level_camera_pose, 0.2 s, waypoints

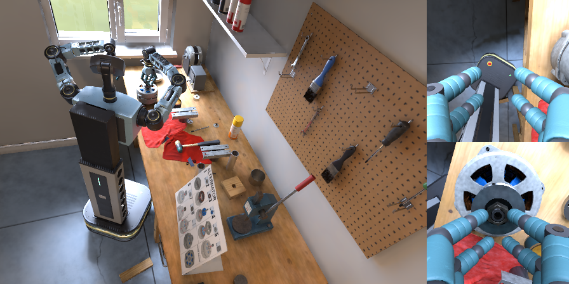R -233 1117 1520, 0 100 0, 69 0 72, 20, tips 19 -18 131, 19 18 131, -19 12 129, -19 -12 129. L -456 1081 1471, -1 100 2, 96 0 29, 36, tips 19 26 131, 19 -26 131, -19 -26 131, -19 25 131. Base. Camera 1281, 14 72 68, 98 -19 0
R442779630500600500569500572020t500500500i500500500m500500500r500500500 L386770618499600502596500529036t500500500i500500500m500500500r500500500 B500500500

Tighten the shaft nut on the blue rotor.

R439779629499600500599501513006t500502500i499497499m500504501r500496501 L386770618499600502596501529036r500499499
